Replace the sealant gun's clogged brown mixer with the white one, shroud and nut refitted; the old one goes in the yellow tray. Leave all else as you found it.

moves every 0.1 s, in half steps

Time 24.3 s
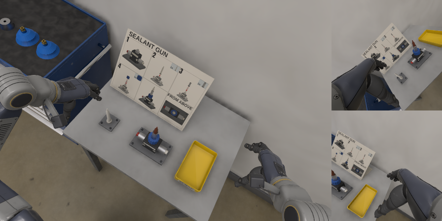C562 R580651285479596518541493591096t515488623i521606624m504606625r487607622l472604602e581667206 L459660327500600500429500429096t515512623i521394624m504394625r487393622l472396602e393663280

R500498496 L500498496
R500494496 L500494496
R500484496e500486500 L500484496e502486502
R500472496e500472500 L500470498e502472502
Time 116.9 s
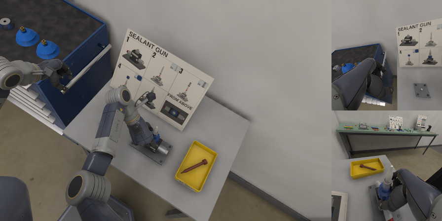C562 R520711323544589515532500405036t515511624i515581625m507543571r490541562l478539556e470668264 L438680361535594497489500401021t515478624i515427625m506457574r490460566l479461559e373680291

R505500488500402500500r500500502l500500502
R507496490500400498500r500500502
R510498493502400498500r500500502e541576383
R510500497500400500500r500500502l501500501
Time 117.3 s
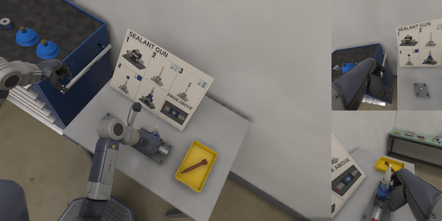C562 R520711323518588543591501459036t515511624i515582625m507543574r490540565l478540558e473687237 L437680361535594497489501401021t515478624i515427625m506457574r490460566l479461559e373680291

R510498497500400500500l501500501
R510498499502400500500
R508496500502404500500l500500501
R508498500500408500500
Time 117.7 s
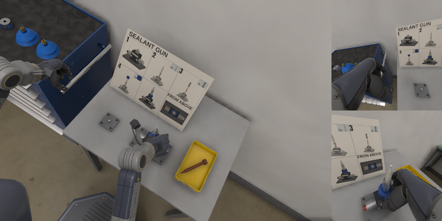C562 R521711323488588546597501525036t515511624i515582625m507543574r490540566l479539559e495697219 L437680361535594497489500401021t515478624i515427625m506457574r490460566l479461559e373680291

R506500500500414500500
R506500502500420500500e513500513
R506502502500424500500
R506502504500424502500
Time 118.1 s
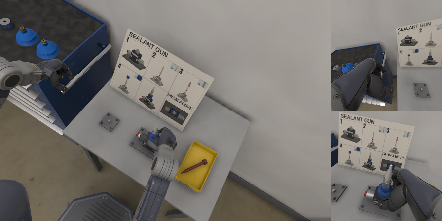C562 R521711323464589529563500578036t515511624i515582625m507543574r490540566l479539560e499697221 L437680361535594497489501401021t515478624i515427625m506457574r490460566l479461559e373680291

R502500506502424502500
R502498506502416500500
R500498506502406500500t500501500i500499500
R500496508502402500500t500509500i500491500
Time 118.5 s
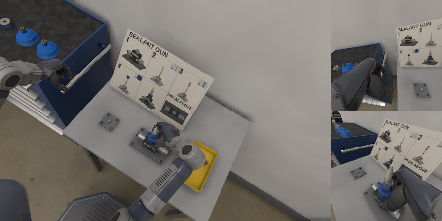C562 R520711324452588498496500600036t515511624i515582625m507543574r490540566l479539560e499691246 L437680361535594497489501401021t515478624i515427625m506457574r490460566l479461559e373680291

R500496506502400500500t500512500i500488500
R502496500502426498500t500503500i500496500
R502496498500470498500t500507499i501495499m500500499r500500499l500500499
Rt501518496i503483496m500500497r500500497l500500497
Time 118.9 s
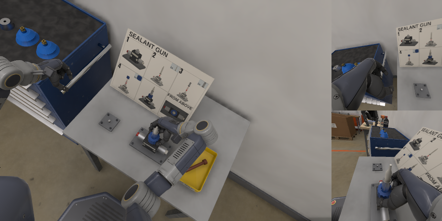C562 R521711324460588475447500585028t515517625i514575625m507543574r490540566l478539559e508683261 L438680361535594497489500401021t515478624i515427625m506457574r490460566l479461559e373680291

R500498496500502500500t502529492i504472491l501500497
R500500496502526500500i504472492m500500497r500500497
R502500494500562500500t503530491i504468490m500500497r500500497l501501498
R501500490500584500500t503531491m500500497l501500498
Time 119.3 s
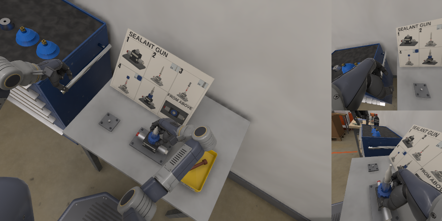C562 R521711324457588481460500592025t515519624i515573625m507543570r490540563l479539557e504686255 L438680361535594497489500401021t515478624i515427625m506457574r490460566l479461559e373680291

R499500488500590500500i504470490m500500497r500500497l500500498
R499500488500590502500i505471491m500500497r500500497l500500498e463540386
R499502488500588502500t504528492i505473492m500500497l500500498e483534381
R497502490500584500500t504526494i504475493m500500497r500501497l500501498
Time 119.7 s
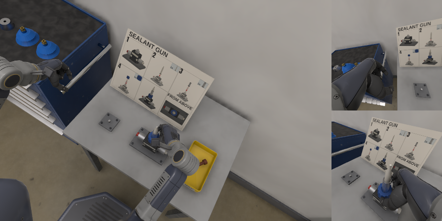C562 R521711323455588515533501594024t514519624i515574625m507543566r490540559l479540554e497695231 L437680361535594497489500401021t515478624i515427625m506457574r490460566l479461559e373680291

R495500490500580500500t504525494l500501498
R496500492500578500500t504524494i503475493m500501498e520506437
R494500494500578500500i503476494r500501499l500501499e502500470
R494500494500582500500t503523495m500501499l500501499
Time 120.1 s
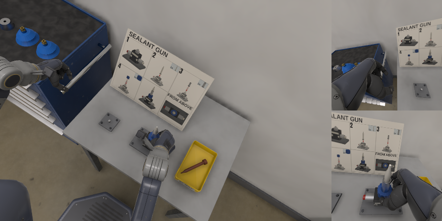C562 R521711323472588537581501559025t515519624i515574625m507544563r490541557l478541552e500697217 L438680361535594497489500401021t515478624i515427625m506457574r490460566l479461559e373680291

R494500496500586500500r500501499
R494500496500590500500e415482551
R492500497500592500500
R492500498498592500500t504524494i503479494r499501499
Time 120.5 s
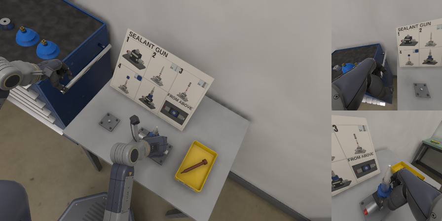C562 R521711323501588547600501496026t515518624i514573625m507545563r490542556l478542551e485694226 L437680361535594497489501401021t515478624i515427625m506457574r490460566l479461559e373680291

R492500500498592500500
R492500500500590500500
R494500502500590500500t504526494i504476494
R496500504498592500500t503527493i504475493
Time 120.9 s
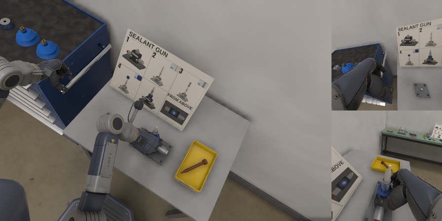C562 R520711323527588538580501441026t515518624i514573625m507545563r490543556l478542551e470680247 L437680361535594497489501401021t515478624i515427625m506457574r490460566l479461559e373680291

R496500504498590500500
R500500506500586500500t503522495i502479495
R502498502500554500500t501508499i501492499
R504498500500518500500t500499500i500501500
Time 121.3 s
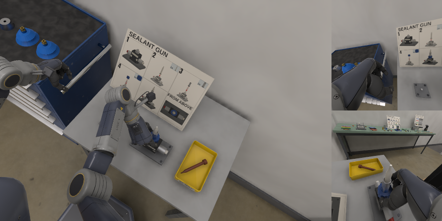C562 R519711323545588513527500404026t514519624i515574625m507545563r490543556l478542551e473665268 L437680361535594497489500401021t515478624i515427625m506457574r490460566l479461559e373680291

Rt501497500i501501500e498490506
R502498496t501496500i500502500
Rt501496500i500503500
Rt501495500i500506500m500499505r500499502l500499501
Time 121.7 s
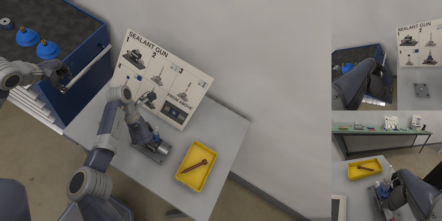C562 R520711323545588512526500403031t515515624i515577625m507545563r490543556l478542551e473664269 L437680361535594497489501401021t515478624i515427625m506457574r490460566l479461559e373680291

R502500498m500500506r500498506l501498505
Rt500498500m500500507r500499504l500498504
R502500494500482500500m499500506r500501505l501498506
R503500492502442502500m499499505r500499504
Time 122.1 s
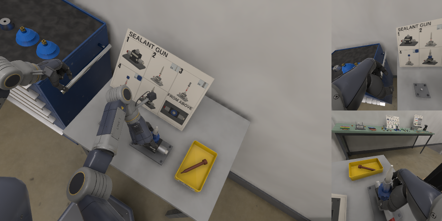C562 R520711323544588514531500405037t515511624i515581625m507544571r490541561l478540555e472666267 L437680361535594497489500401021t515478624i515427625m506457574r490460566l479461559e373680291

R503500490502410502500t500501500r500499505l501500504
R505496490500400498500m500500502l500500502
R509498491500400498500e525580380
R510500493500400500500
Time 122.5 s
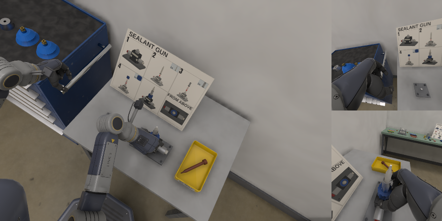C562 R520711323527589538581501441036t515512624i515582625m506543574r490540565l478539559e472684241 L437680361535594497489501401021t515478624i515427625m506457574r490460566l479461559e373680291

R512498495500400500500
R510496499502402498500
R508496500502402500500
R508498500500406500500
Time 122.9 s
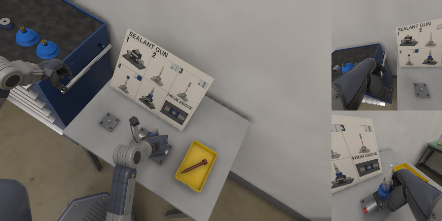C562 R521711323489588546597501523036t515512624i515582625m506544574r490540566l478539559e492696221 L438680361535594497489500401021t515478624i515427625m506457574r490460566l479461559e373680291

R508500500500410500500
R506500500500416500500e526502496
R506500502500422502500e504498526
R506502504500424502500
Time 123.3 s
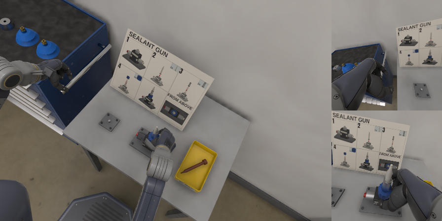C562 R521711323464589529564501577036t515512624i515582625m506544574r490540566l478539559e500697219 L437680361535594497489501401021t515478624i515427625m506457574r490460566l479461559e373680291

R506500506502424502500
R504498506502422502500
R502498506502414500500
R500498508502404498500t500504500i500496500
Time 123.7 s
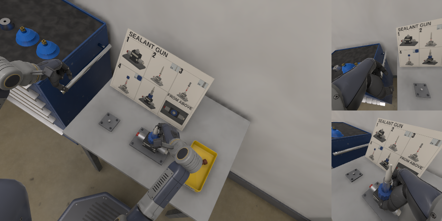C562 R521711324453588503508500600036t515512624i515582625m506544574r490540566l478539559e498693241 L437680361535594497489501401021t515478624i515427625m506457574r490460566l479461559e373680291

R500498506502400500500t500512500i500488500
R502496504500406500500t500507500i500493500m500500499l501500500
R502496500500444498500t501517497i501484497m500500497r500500498l501501498
Rt502526493i503476493r500500497
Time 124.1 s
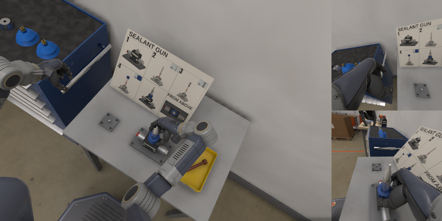C562 R521711324459588475448500585026t516518624i515574625m506544573r490540565l479539559e509683261 L438680361535594497489500401021t515478624i515427625m506457574r490460566l479461559e373680291

Rt501529492i503473492m500500497l501500497
R500498496502508500500t502532491i504470490m500500497r500500497l501500498
R500498494500540500500i504469490m500500497r500500497l501500498
R502500492500574500500m500500497l500500498
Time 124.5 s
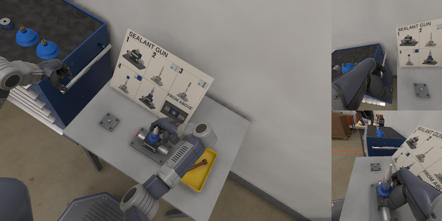C562 R521711324457588481459500591025t515519624i515573625m506544569r490540561l479540556e506685257 L437680361535594497489500401021t515478624i515427625m506457574r490460566l479461559e373680291

R501500490500588502500t503530491i504472491m500500497r500500497l500500498e444546411
R501500490500590502500t503529492i504474492m500500497l500500498e454542397
R499502490500588500500t503527493i504475493m500500497r500501497l500501498e473536383
R497502490500586500500t503526494i503476494m500500497l500501498
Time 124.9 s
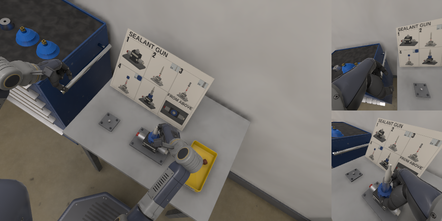C562 R521711324454588511525501597025t515519624i515573625m506544566r490540559l479540553e497695235 L437680361535594497489500401021t515478624i515427625m506457574r490460566l479461559e373680291

R497500490500582500500t503525494r500501498l500501498
R496500492500578500500m500501498r500501499
R496500494500576500500t503524494i503476493r500501499l500501499e513504453
R496500494502578500500t503523495i502477494
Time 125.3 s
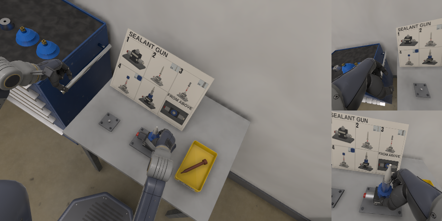C562 R521711323468588535575501566025t514519624i516574625m506545563r490542557l478541551e501697217 L437680361535594497489500401021t515478624i515427625m506457574r490460566l479461559e373680291

R494500496500584500500e467496512
R494500496500588500500r500501499
R494502496500590500500
R494502496498592500500i503478494
